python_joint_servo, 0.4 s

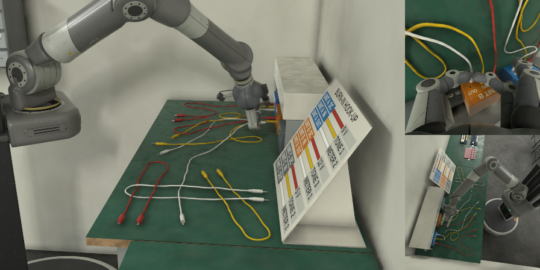R joints 52 53 51 94 -48 32 -51, 747 -122 40, 45 20 -87, 51 74 43, 2, tips 0 -15 159, 30 94 177, 0 10 161, -30 94 177. Torso joints 677. Base. Camera -120 -1391 560, 43 83 -35, 89 -46 0
arm.servo_j([0.915, 0.931, 0.892, 1.646, -0.841, 0.562, -0.884])
arm.gripper.move(0.002)
arm.move_thumb(0.000, -0.015, 0.159)
arm.move_index(0.030, 0.094, 0.177)
arm.move_middle(0.000, 0.010, 0.161)
arm.move_ring(-0.030, 0.094, 0.177)
torso.move(0.677)
base.move(0.000, 0.000, 0.000)

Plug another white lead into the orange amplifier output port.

arm.servo_j([0.903, 0.958, 0.878, 1.618, -0.847, 0.552, -0.891])
arm.gripper.move(0.000)
arm.move_thumb(0.000, -0.006, 0.153)
arm.move_middle(0.000, -0.004, 0.152)
